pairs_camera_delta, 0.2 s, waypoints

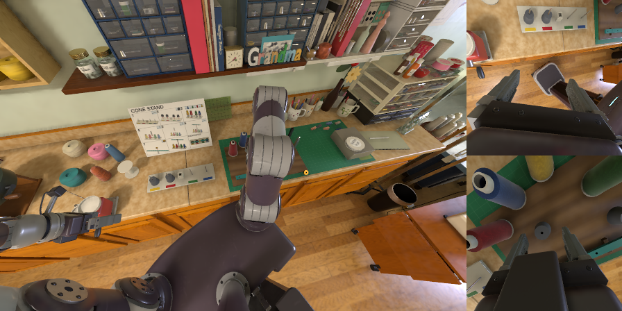R 119 -31 913, 3 30 95, 99 10 -6, 70. L -434 209 525, 25 21 95, 97 -2 -25, 94. Base. Head -38 56. Camera 831, 0 -56 -83

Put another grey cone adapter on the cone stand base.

R: position x=-3 y=+7 z=+12 rotation rx=-0.1 ry=-0.4 rz=-0.6 | L: position x=+0 y=+0 z=+0 rotation rx=+0.0 ry=+0.0 rz=+0.0 | base forward=+0 left=+0 turn_left=+0.0
